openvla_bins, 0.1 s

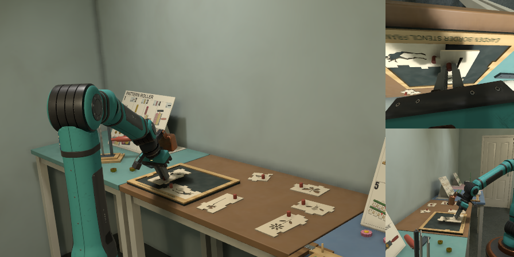R -110 182 1915, 31 76 57, -84 -6 54, 11. Camera 1466, -7 -97 -24

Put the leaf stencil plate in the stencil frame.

128 130 129 128 128 128 1
